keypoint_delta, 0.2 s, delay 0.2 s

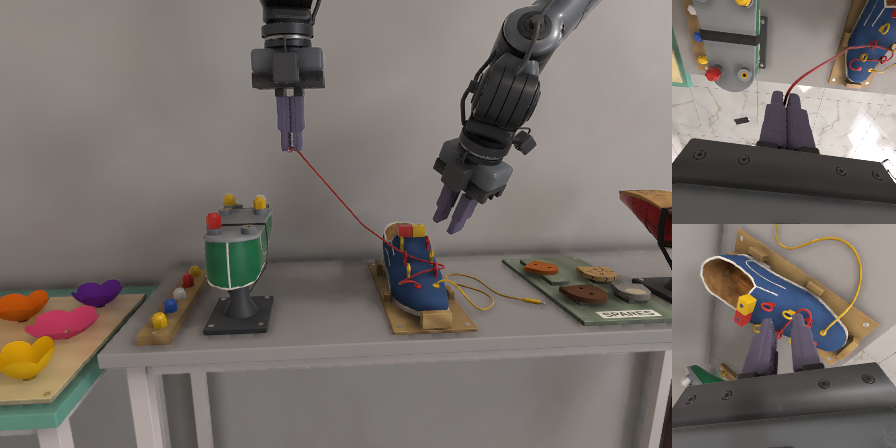R 176 166 686, -19 87 44, 60 46 -65, 20. L -63 39 642, 0 100 0, 100 0 -2, 5. Base. Camera 311, 0 24 97, 100 2 0

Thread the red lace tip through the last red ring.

R527488518478510467499503492 L520520493504498527516500518 B500500500
